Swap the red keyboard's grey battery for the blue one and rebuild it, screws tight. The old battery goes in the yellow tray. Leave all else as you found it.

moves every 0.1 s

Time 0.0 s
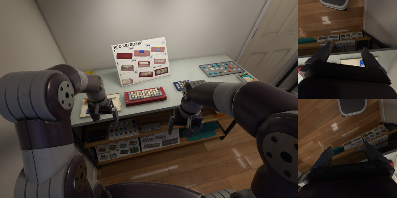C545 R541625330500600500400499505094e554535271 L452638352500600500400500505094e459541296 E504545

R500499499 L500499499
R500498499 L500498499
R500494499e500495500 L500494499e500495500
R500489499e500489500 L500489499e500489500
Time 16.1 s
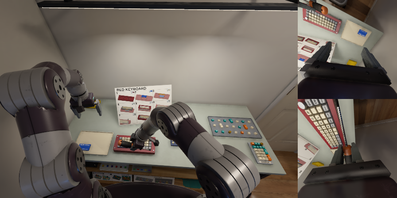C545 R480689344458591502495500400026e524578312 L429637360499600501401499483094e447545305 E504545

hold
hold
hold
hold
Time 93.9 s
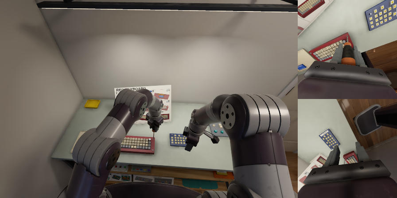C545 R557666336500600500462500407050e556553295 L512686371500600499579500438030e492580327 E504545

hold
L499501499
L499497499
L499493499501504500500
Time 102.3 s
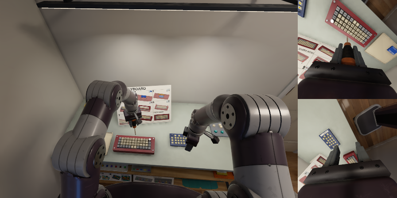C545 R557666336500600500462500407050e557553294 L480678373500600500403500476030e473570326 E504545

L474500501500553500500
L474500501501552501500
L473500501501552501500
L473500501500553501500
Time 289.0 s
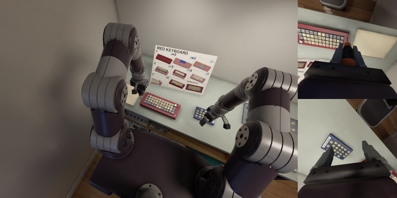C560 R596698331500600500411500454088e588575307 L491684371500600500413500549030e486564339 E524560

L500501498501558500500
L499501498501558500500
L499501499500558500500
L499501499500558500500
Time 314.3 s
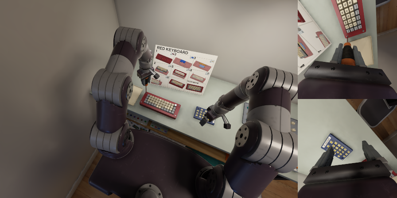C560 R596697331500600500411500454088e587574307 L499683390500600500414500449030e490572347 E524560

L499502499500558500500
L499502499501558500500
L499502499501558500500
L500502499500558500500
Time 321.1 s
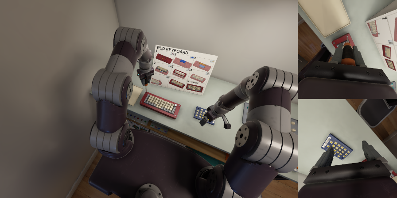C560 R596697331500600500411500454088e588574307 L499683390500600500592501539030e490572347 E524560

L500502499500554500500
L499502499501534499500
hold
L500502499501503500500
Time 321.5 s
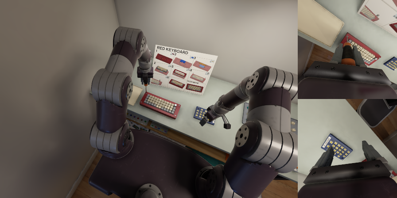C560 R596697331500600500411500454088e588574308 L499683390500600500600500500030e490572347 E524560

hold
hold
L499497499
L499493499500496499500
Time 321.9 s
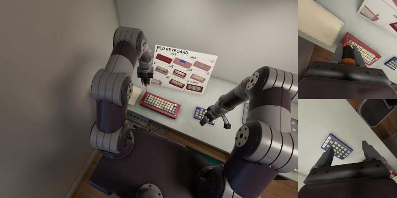C560 R596697330500600500411500454088e587574307 L499683390500600500600500500030e490572346 E524560

L500493499500476500500
L500496499500455500500
L500498499500445500500
L500499499500443500500
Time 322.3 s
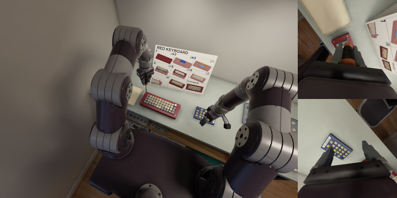C560 R596697330500600500411500454088e587574307 L499681390500600500578500563030e490571346 E524560

L500499498500443500500
L499499498500443500500
L499499499500443501500
L500499499500443500500
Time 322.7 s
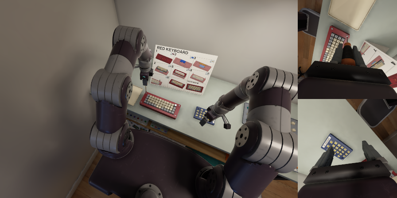C560 R596697330500600500411500454088e587574307 L499682389500600500502500600030e490571346 E524560

L500499499500443500500
L500499498500443500500
L500499498500443500500
L500499499500443500500
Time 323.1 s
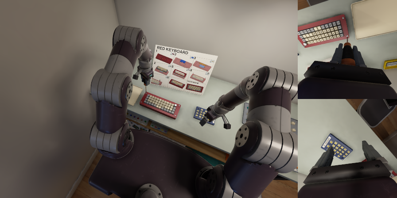C560 R596697330500600500411500454088e587574307 L499682389500600500425500566030e490571346 E524560

L500499499500443500500
L500499499500444500500
L500498499500444500500
L500498499500443500500
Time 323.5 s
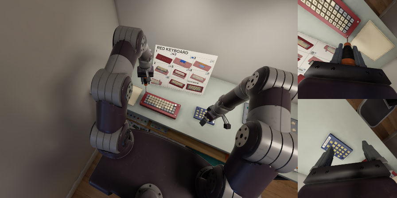C560 R596697330500600500411500454088e587574307 L499682389500600500401500485030e490571346 E524560

L500499499501443500500
L500499499501443500500
L500499499500443500500
L500499499500443499500
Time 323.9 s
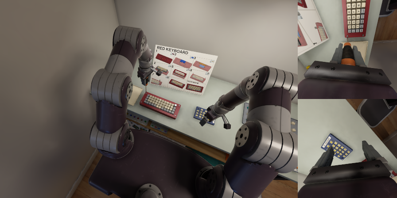C560 R596697330500600500411500454088e587574307 L499682389500600500448500415030e490571346 E524560

L500499499501443500500
L500499499500447500500
L500503499500467500500
L500507499500492500500
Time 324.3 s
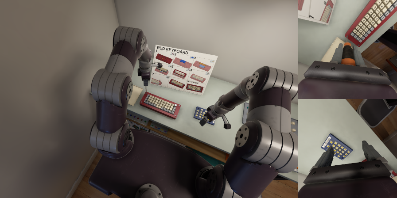C560 R596697330500600500411500454088e587574307 L499683390500600500507500400030e490571346 E524560

L500505499501522500500
L500502499501546500500
L500502499500556500500
L500502499500558500500
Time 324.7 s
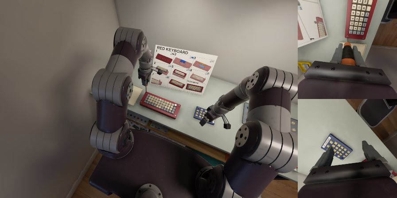C560 R596697331500600500411500454088e587574308 L499683390500600500443500418030e490572347 E524560

L499502499500558500500
L499502499500558500500
L499502499501558500500
L499502498501558500500
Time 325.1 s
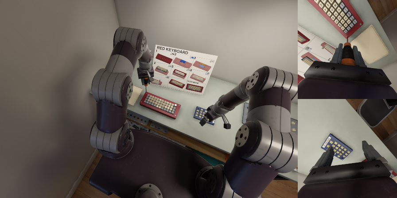C560 R596697331500600500411500454088e587574308 L499683390500600500400500490030e490572347 E524560

L499502499500558500500
L499502499500558500500
L499502499500558500500
L500502499501558500500
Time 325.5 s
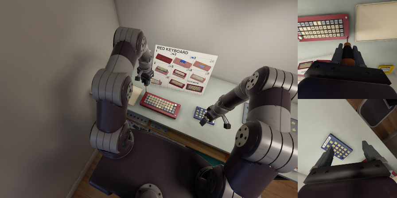C560 R596697330500600500411500454088e588574307 L499683390500600499428501570030e490572347 E524560

L500502499501558500500
L499502499501559500500
L499502499501558500500
L499502499501558500500
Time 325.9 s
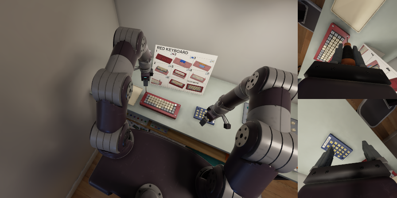C560 R596697331500600500411500454088e587574307 L499683390500600500508500600030e490572347 E524560

L500502499501558500500
L500502500500558500500
L500502500500558500500
L499502499501558500500
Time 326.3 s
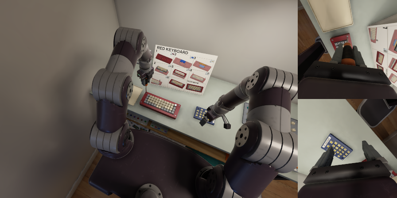C560 R596697330500600500411500454088e587574307 L499683390500600499581501558030e490573347 E524560

L500502499501558499500
L500502499501554500500
L500502499501534500500
L499502499501513499500
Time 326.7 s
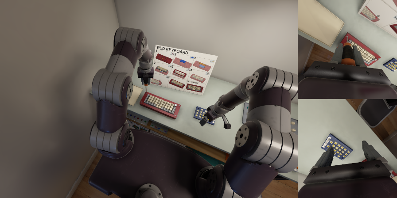C560 R596697331500600500411500454088e587574307 L499683390500600500600500500030e490572347 E524560

hold
hold
L500497499
L500493499500496500500
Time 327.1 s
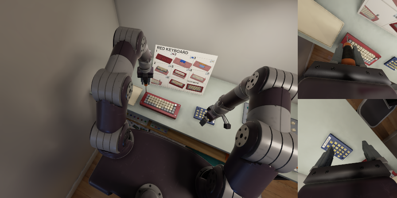C560 R596697330500600500411500454088e587574307 L499683390500600500600500500030e490572346 E524560

L500493499500476500500
L499496499500455500500
L499498498500445500500
L500499498500443500500
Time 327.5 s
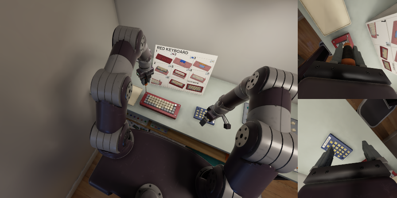C560 R596697330500600500411500454088e587574307 L499682389500600500578500563030e490571346 E524560

L500499499500443501500
L500499499500443501500
L500499499500444500500
L500499499500444500500
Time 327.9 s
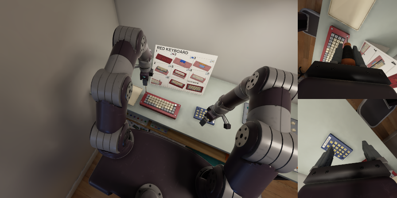C560 R596697330500600500411500454088e587574307 L499682389500600500503500600030e490571346 E524560

L500499499500443500500
L500499498500443500500
L500499498500443500500
L501499499500443500500
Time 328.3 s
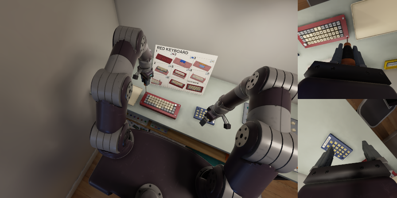C560 R596697330500600500411500454088e587574307 L499682389500600500425500566030e490571346 E524560

L501499499500443500500
L500499499500443500500
L500498499500443500500
L500498499501443500500
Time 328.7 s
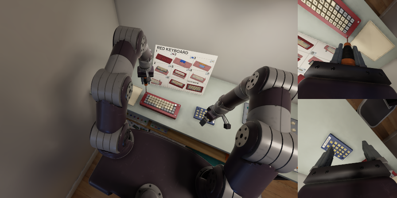C560 R596697330500600500411500454088e587574307 L499682389500600500401500485030e490571346 E524560

L500499499501443500500
L500499499500443500500
L500499499500443500500
L500499499500443500500
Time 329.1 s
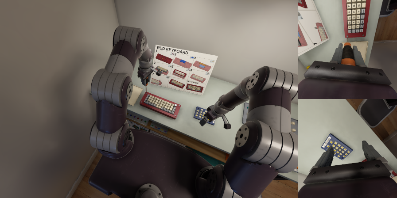C560 R596697330500600500411500454088e587574307 L499682389500600500448500415030e490571346 E524560

L499499499500443500500
L499499500501447500500
L500503499501467500500
L500507498500492500500
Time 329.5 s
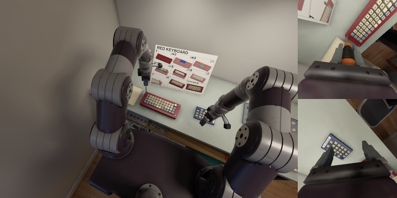C560 R596697330500600500411500454088e587574307 L499683390500600500507500400030e490572346 E524560

L500505499500521500500
L500502499500544500500
L500502499501554500500
L500502499500556500500
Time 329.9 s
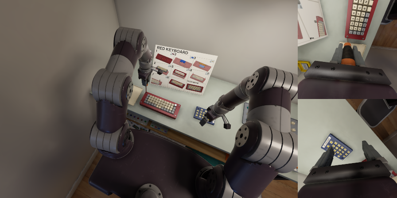C560 R596697331500600500411500454088e587574308 L499683390500600500445500416030e490572347 E524560

L500502499500556500500
L499502499500556499500
L499502499500555499500
L500502499501555500500
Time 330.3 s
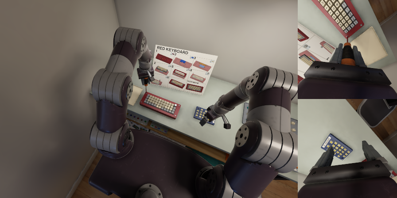C560 R596697331500600500411500454088e588574307 L499683390500600499401500484030e490572347 E524560

L500502498501556500500
L500502499501556500500
L499502499500556500500
L499502499500556500500
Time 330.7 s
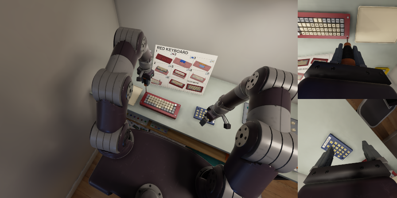C560 R596697331500600500411500454088e587574307 L499683390500600500422500563030e490572347 E524560

L499502499501556500500
L500502499501556500500
L500502499501556500500
L499502499500552500500
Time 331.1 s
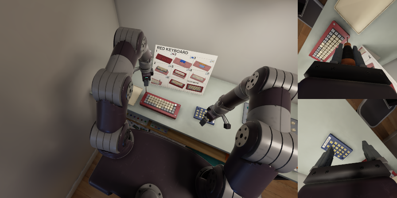C560 R596697331500600500411500454088e588574307 L499683390500600500493500600030e490572347 E524560

L499502499500533500500
L499502499501513500500
hold
L500502499
L500501499
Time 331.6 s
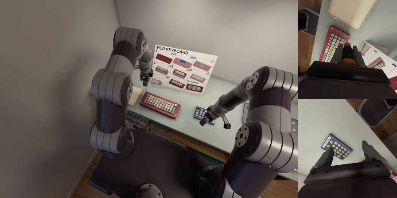C560 R596697331500600500411500454088e587574307 L499684390500600500511500599030e490572347 E524560

L500499499500499500500
L500494499500497499500
L500484498500497499500
L502476497500496500500
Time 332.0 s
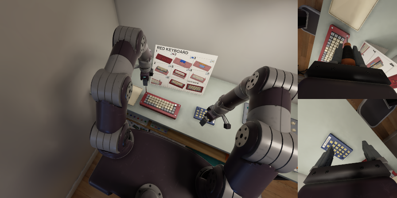C560 R596697330500600500411500454088e587574307 L499681389500600500508500600030e490570345 E524560

L513480492500484500500
L527489486500469500500
L538495482500458500500
L544498479499451500500
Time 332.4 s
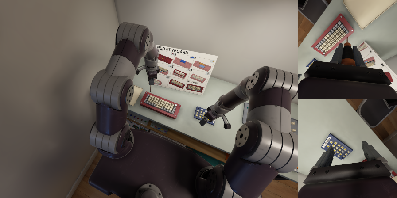C560 R596697330500600500411500454088e588574307 L510675385500600501466499594030e496566341 E524560

L546500478500448500500
L547500477500446499500
L547500477500446499500
L546499477500446499500
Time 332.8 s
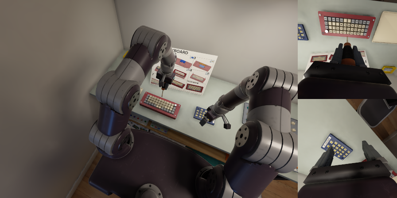C560 R596697330500600500411500454088e587574307 L530675376499600500408499540030e507566335 E524560

L546500477500446499500
L546500478500448499500
L541500480500453499500
L535500483500460499500
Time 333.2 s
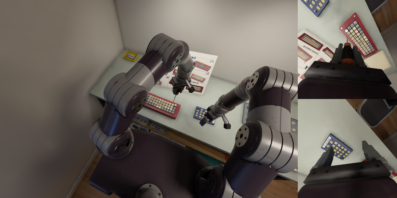C560 R596697330500600500411500454088e587574307 L550676367499600500407499465030e518569330 E524560

L525500487500470499500
L516499491500480499500
L508499495500489499500
L503499498500495499500
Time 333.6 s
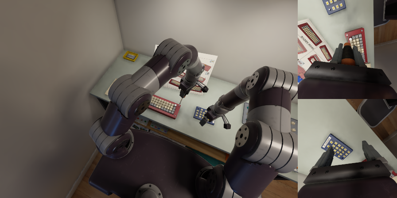C560 R596697330500600500411500454088e587574307 L558676364500600500423500436030e522570328 E524560

hold
L500499499500499500500
hold
L499499499
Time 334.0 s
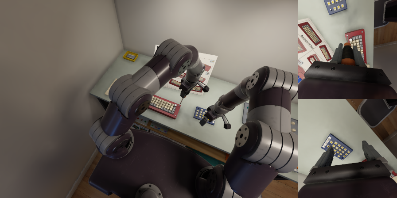C560 R596697330500600500411500454088e587574307 L559676363500600500425500434030e523571328 E524560

hold
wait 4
L498498500
hold
L499499499
